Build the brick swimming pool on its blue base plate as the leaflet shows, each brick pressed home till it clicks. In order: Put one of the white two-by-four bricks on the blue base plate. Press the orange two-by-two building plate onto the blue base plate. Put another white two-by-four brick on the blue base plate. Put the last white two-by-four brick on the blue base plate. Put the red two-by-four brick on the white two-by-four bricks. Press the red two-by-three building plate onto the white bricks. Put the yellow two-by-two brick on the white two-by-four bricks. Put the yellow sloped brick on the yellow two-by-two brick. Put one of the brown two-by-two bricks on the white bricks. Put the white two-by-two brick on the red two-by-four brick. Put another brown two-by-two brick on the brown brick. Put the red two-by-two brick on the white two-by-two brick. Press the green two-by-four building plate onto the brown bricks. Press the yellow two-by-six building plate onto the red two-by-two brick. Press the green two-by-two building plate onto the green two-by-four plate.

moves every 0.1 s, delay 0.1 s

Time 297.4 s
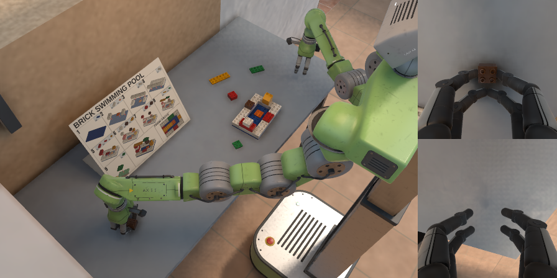C556 R606795549500600500530500595050t519467647i518533647m482533647r482467646e631747477 L430808373500600500471500404026t518520646i518479646m482494641r482506641e507738374

L501486500
L502480500
L504477503
L516478518500501500500
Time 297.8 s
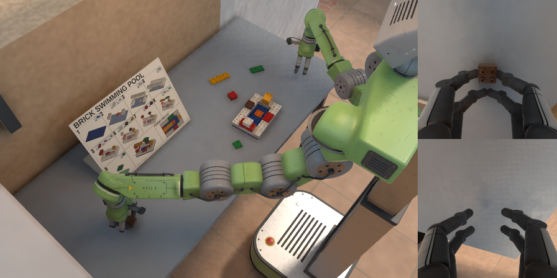C556 R606795549500600500530500595050t519467647i518533647m482533647r482467646e631747477 L430800373500600500471500404026t518520646i518479646m482494641r482506641e508736375

L530481534500502500500
L538484542500503500500
L540485545500503499500
L540487546500503498500
